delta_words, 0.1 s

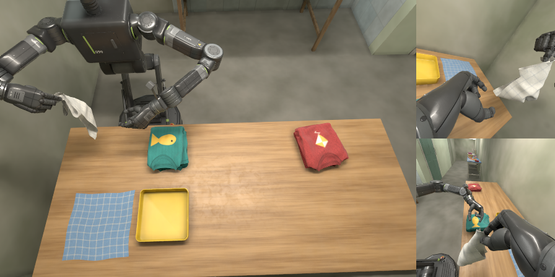R -544 658 464, 26 87 42, 90 -7 -43, 0, tips 14 39 125, 17 52 126, 6 45 63, -10 43 56, -22 42 51. L -361 813 475, -90 38 20, 22 0 98, 28, tips 15 -17 124, 15 -76 125, 7 -44 74, -10 -40 66, -22 -39 60. Base. Camera 1074, -1 91 42, 100 1 0

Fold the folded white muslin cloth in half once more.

R right 1 up 4 tipnear 3 ccw 8 tipleft 2t504528487i506472486m500500501r500500500l500500500 L right 0 open 1t500500500i500500500m500500500r500500500l500500500 B500500500
